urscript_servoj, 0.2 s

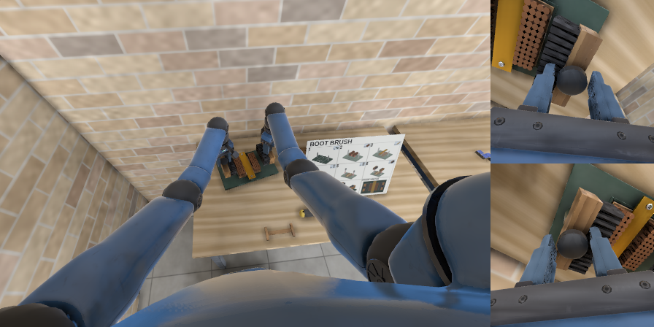R joints 3 43 47 0 -90 -46, 670 -243 124, 0 1 -100, -68 73 1, 45. L joints -23 45 42 0 -87 45, 633 -15 124, 0 0 -100, -39 92 0, 45. Torso joints 815. Base. Head -11 56. Camera 100 -14 879, 55 -11 -83, -19 -98 0
servoj([0.0482, 0.7476, 0.8131, 0.0060, -1.5628, -0.7986]) # right
rq_move(133) # right
servoj([-0.3942, 0.7900, 0.7327, 0.0024, -1.5231, 0.7937]) # left
rq_move(134) # left
set_torso([0.815])
set_base([0.000, 0.000, 0.0000])
set_head([-0.1927, 0.9768])

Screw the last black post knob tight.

servoj([0.0477, 0.7447, 0.8212, 0.0054, -1.5691, -0.9814]) # right
rq_move(242) # right
servoj([-0.3945, 0.7865, 0.7408, 0.0019, -1.5277, 0.9777]) # left
rq_move(242) # left
set_base([0.000, 0.000, 0.0002])
set_head([-0.1913, 0.9770])
